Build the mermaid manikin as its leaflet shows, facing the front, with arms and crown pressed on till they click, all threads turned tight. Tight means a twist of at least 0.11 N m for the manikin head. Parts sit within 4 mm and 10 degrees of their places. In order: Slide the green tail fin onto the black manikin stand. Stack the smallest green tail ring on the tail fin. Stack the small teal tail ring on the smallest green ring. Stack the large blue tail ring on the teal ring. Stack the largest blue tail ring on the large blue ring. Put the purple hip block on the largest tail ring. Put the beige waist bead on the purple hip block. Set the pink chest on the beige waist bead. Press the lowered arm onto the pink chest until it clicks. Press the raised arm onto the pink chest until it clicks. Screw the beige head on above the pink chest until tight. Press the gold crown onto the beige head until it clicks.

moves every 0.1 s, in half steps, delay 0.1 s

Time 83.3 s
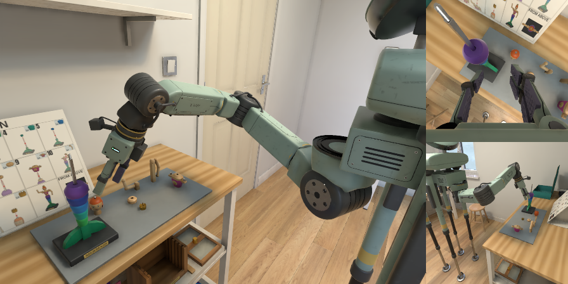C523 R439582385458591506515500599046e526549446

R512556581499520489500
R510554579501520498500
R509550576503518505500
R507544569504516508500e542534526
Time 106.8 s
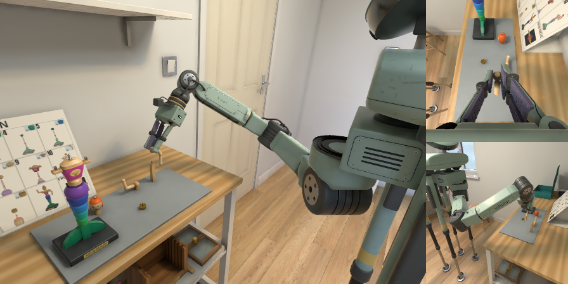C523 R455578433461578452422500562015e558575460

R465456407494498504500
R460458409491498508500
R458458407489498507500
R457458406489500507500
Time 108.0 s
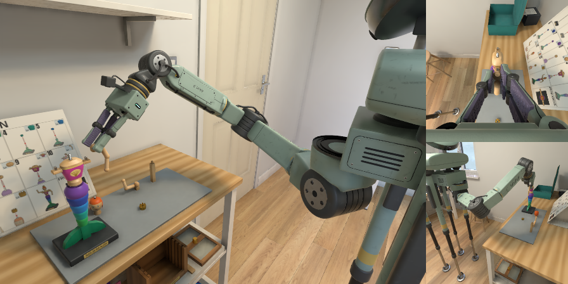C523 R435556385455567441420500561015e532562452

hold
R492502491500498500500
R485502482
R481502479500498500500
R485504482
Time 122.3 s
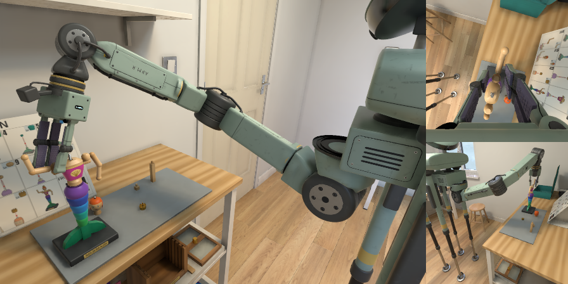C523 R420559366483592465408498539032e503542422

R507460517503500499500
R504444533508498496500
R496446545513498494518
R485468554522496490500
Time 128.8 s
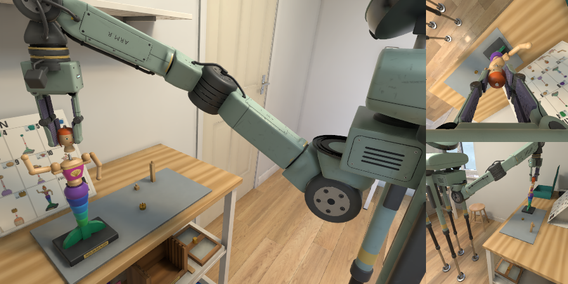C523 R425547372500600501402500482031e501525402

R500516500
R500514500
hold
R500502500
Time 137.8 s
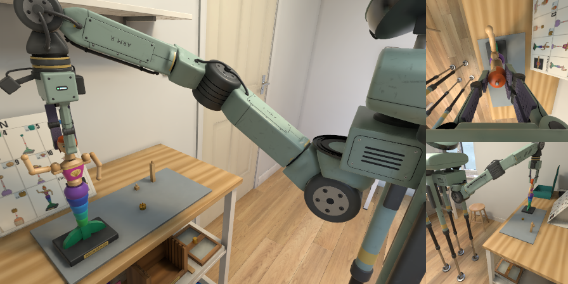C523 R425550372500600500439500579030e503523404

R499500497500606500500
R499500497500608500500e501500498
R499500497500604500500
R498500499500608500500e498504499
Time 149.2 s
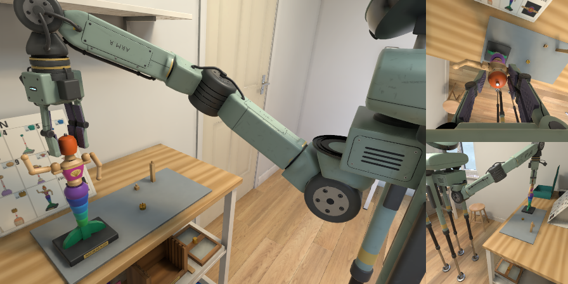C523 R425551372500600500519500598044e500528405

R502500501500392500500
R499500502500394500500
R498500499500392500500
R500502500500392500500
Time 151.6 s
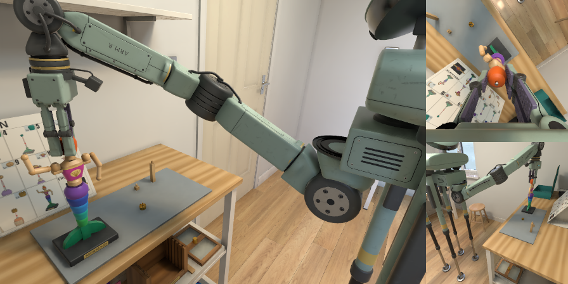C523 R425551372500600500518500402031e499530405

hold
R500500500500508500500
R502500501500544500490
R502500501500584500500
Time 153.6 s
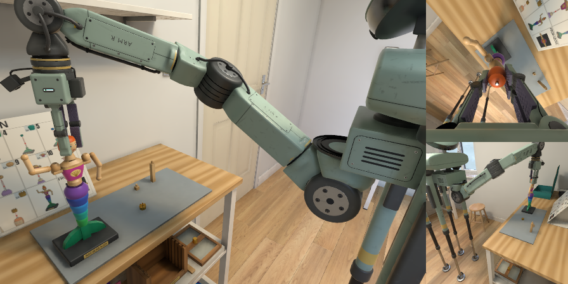C523 R425551372500600500484500599030e504521404

R498500499500604500500e500502500
R498500499500606500500e498504499
R498500499500606500500e498502499
R498500499500608500500e500502500
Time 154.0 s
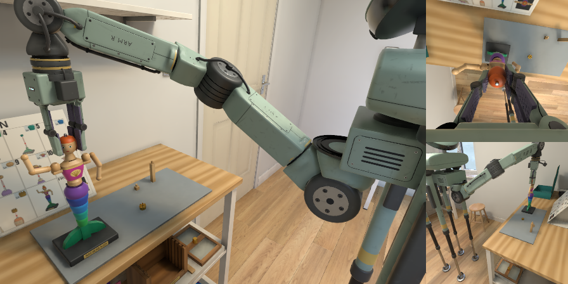C523 R425551372500600499560500580030e504521404

R498500499500608500500
R500500500500608500500e500500500
R500500500500608500500e497504501
R500500500500606500500
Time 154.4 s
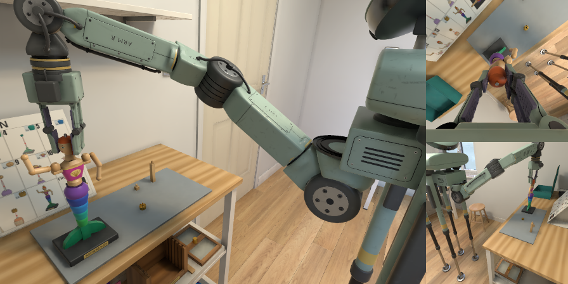C523 R425551372500600500599501511030e504521404

R500500500500606500500e498500499
R500500500500600500500
R500500500500560500500
hold
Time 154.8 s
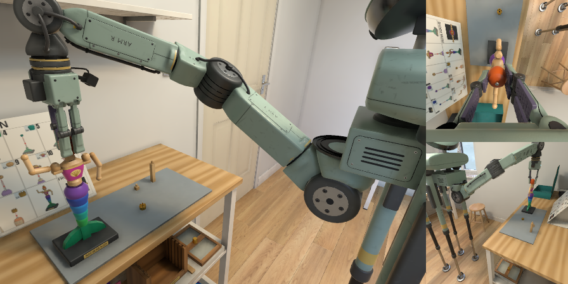C523 R425551372499600500578500437030e504521404

hold
R502500501500500500500
hold
R500500500500500500514
hold
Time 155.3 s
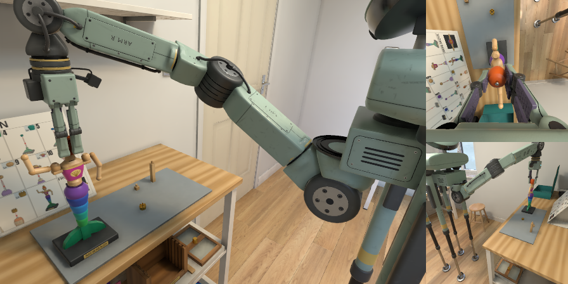C523 R425551372499600500572501430030e504521403

hold
hold
hold
hold
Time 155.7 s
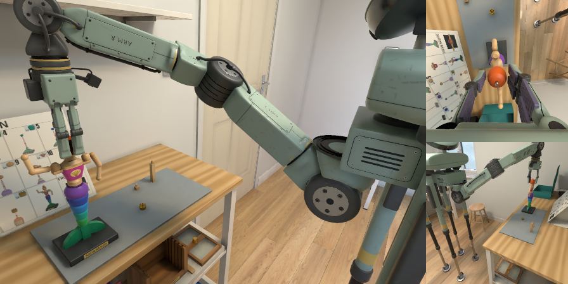C523 R425551372499600500572500430044e504521403

R500500500500492500500
R500500500500456500500
R500500500500416500500
R500500500500396500500
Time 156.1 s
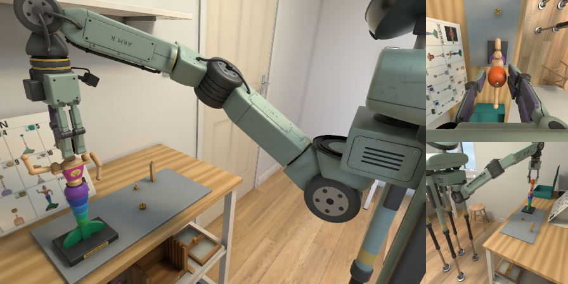C523 R425551372499600500586501449044e504521404

R502500501501394498500
R502500501500394500500
R501500498500394500500
R500500500500392500500
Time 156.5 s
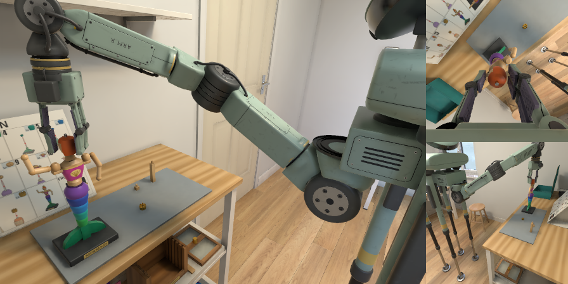C523 R425551372500600499596500527044e502524405

R500500500500394500500
R500502500500392500500
R500500500500394500500
R500500500500392500500
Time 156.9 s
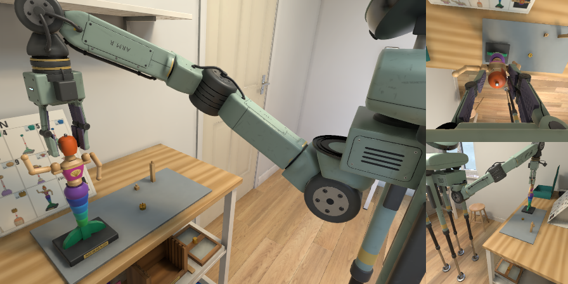C523 R425551372500600499537501593044e500527405

R500500500500394500500
R500500500500392500500
R500500500500396500500
R500500500500394500500
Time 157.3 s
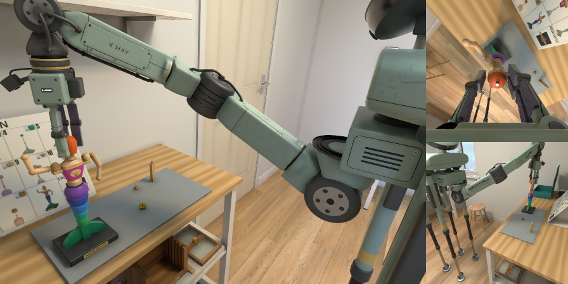C523 R425551372501600500458501591044e499529405

R499502502500394500500
R500502500500394500500
R500500500500392500500e502500501
R500498500500394500500
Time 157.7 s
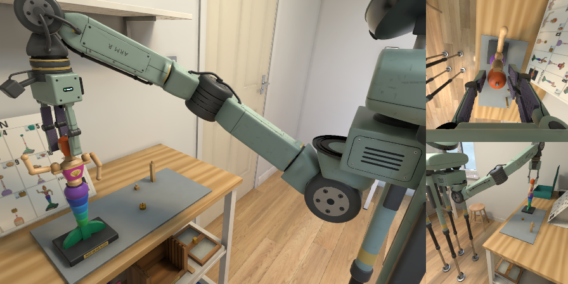C523 R425551372501600500409501542044e498530405

R499498502500394500500
R500500500500394500500e502498501
R500502500500392500500
R500500500500394500500
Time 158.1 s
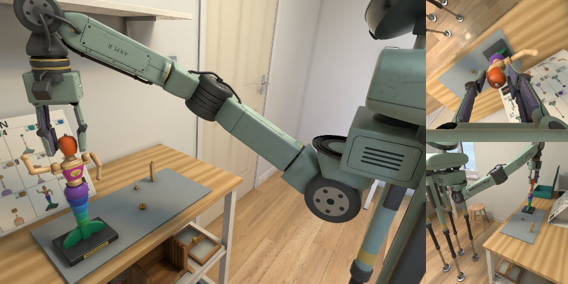C523 R425551372500600500411500454044e499530405

R500500500500392500500e502498501
R500500500500392500500
R500500500500400500500
R498500499500438500500
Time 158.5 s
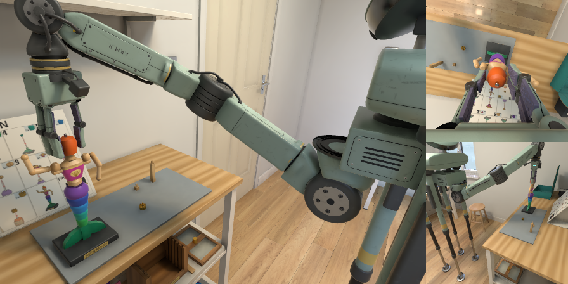C523 R425551372500600500463500407044e499530405

R498500499500480500500
hold
R500500500500500500500
hold
R500500500500500500482
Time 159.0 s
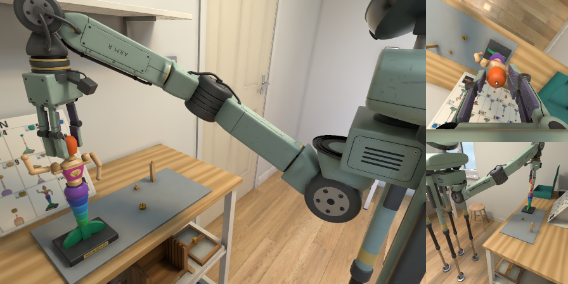C523 R425551372500600500480500402044e498531405

hold
hold
hold
hold
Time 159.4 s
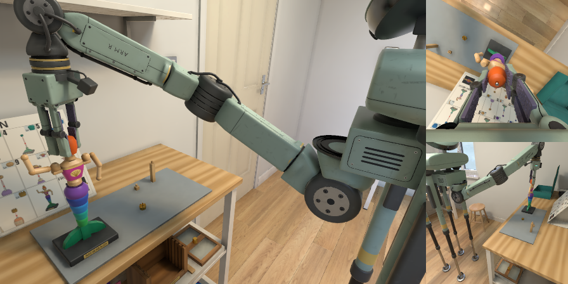C523 R425551372500600500480500402031e498531405

hold
R500500500500506500495
R500500500500542500500
R500500500500582500500
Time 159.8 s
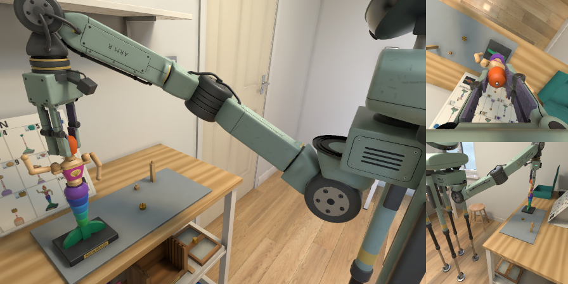C523 R425551372500600500474500403031e498531405

R500500500500598500500e508486501
R500500500500600500500
R501500498500600500500
R501500498500600500500
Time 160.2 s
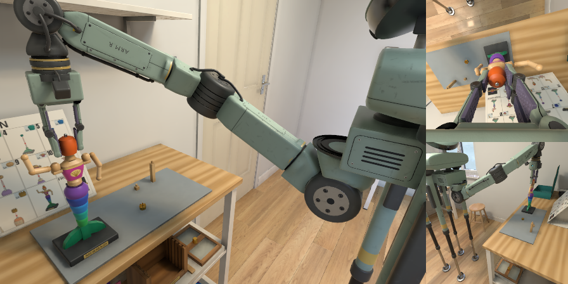C523 R425551372500600500416500445031e500528405

R501500498500600500500
R501500498500600500500
R501500498500602500500
R501500498500602500500
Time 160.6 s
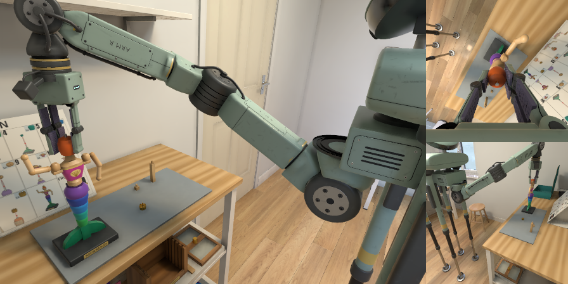C523 R425551372500600500402500519031e501526405

R501500498500600500500
R501500498500600500500
R501500498500598500500
R501500498500602500500
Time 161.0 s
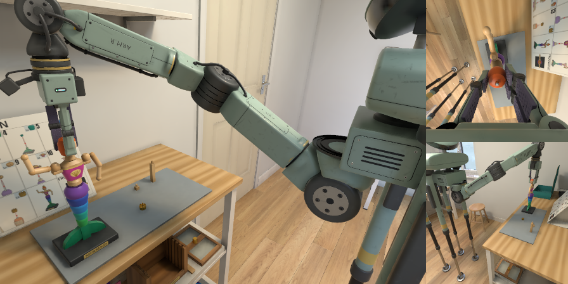C523 R425551372500600500442500582031e502524405

R501500498500602500500
R499500497500600500500
R498500499500600500500
R498500499500600500500e503496497
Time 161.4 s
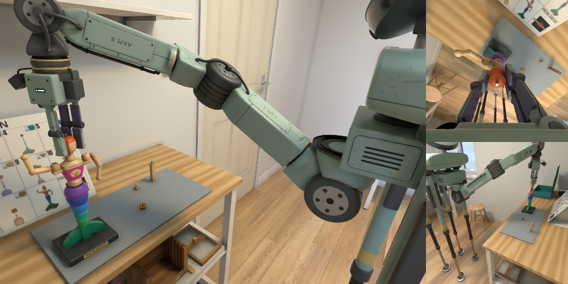C523 R425551372500600500515500599031e503522404

R500500500500602500500
R500500500500600500500e500502500
R498500499500602500500
R498500499500594500500e498502499
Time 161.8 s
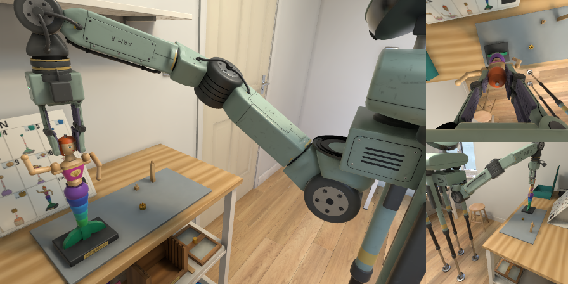C523 R425551372500600500579500561031e504521404

R500500500500560500500
R501500498500520500500
hold
R501500498500502500504
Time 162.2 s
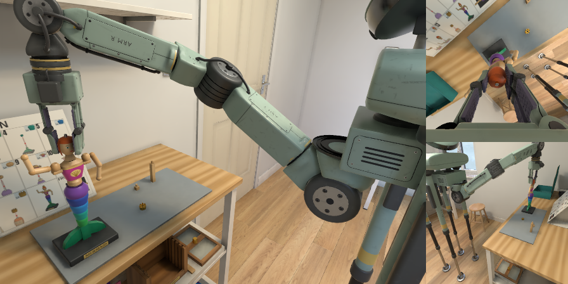C523 R425551372500600500596500529031e504521404

hold
R500500500500500500518
hold
hold
hold
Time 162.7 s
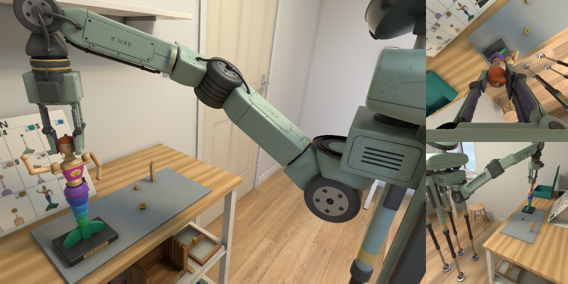C523 R425551372500600500596500529040e504521404

hold
hold
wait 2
R507496479
R515494461e497500495
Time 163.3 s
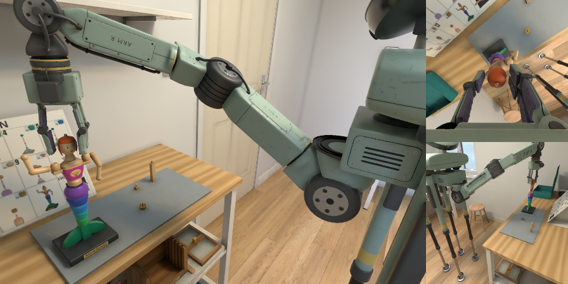C523 R425551372500600500596500529049e504521404

R537506457502492501500e509500518
R555526472504484501487e518510548
R563546499506478502500e520532574
R561560526506476502500e528538584
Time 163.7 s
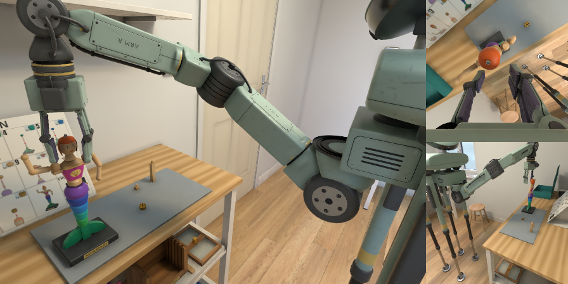C523 R434554364499600502593500536045e507524412

R552570548506474502500e536536585
R540570559506472502500
R528570564506472502500
R520570567506474502500
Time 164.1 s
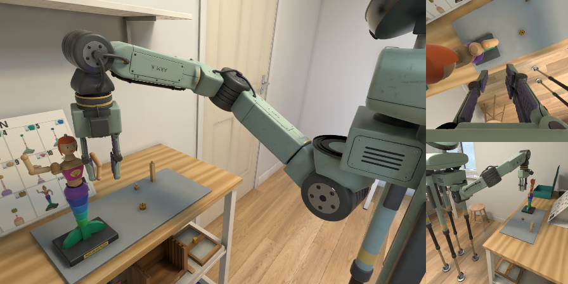C523 R444567373495600506585501552036e513529426

R516568568505474504500
R518570569507472504500
R518570569507472504500
R516570568504474506500
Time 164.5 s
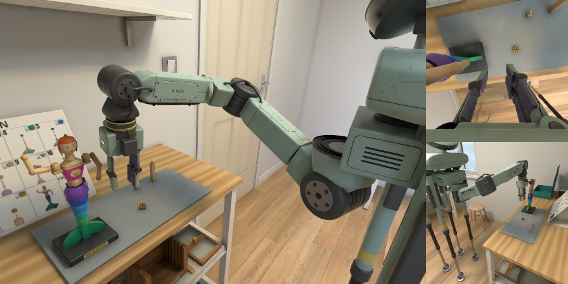C523 R448583388490599510573500569036e522537439

R517566566504476506500
R515560559504478506500
R511546545503482503500
R507530530502488501500
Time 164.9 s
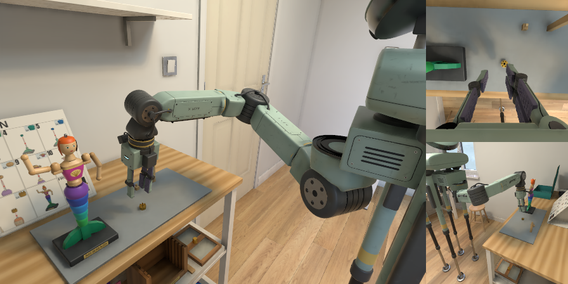C523 R451598402484598511558501581036e534546449

R504514514
R503504505
hold
R500500500
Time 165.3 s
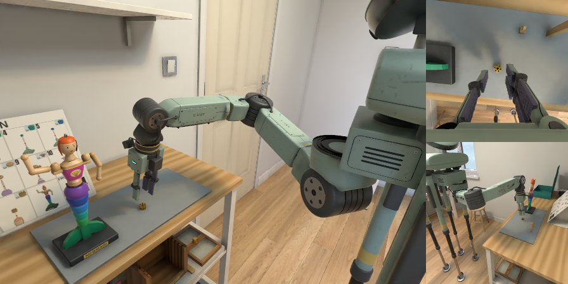C523 R452602406483598511554500584036e537549451

R498502499
R497516501
R497532503501498503500
R497538503e500526506
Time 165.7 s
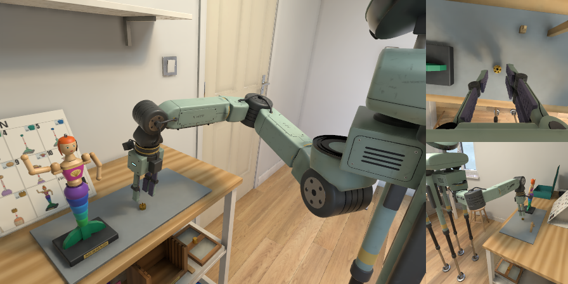C523 R452604406483598511554500584036e537550451

R497534501500500500500
R497532501
R497528501
R500516500
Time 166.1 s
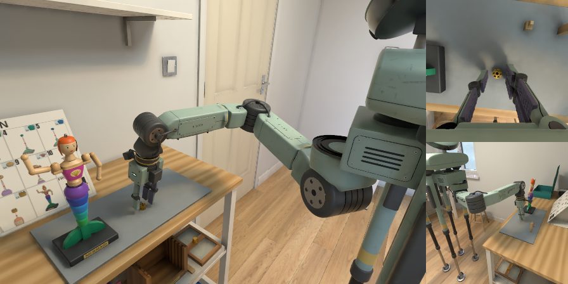C523 R451612407482598511553500585036e536554452

hold
hold
R500500500500500500464
hold
hold
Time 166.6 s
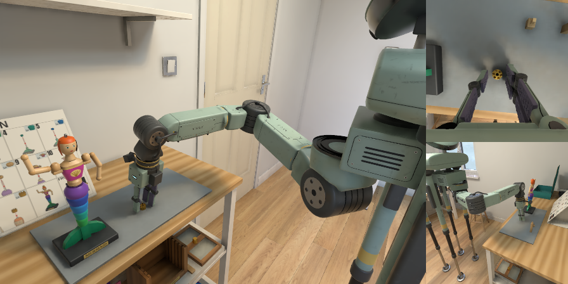C523 R452613407482598511553500585035e536555452

hold
hold
hold
hold
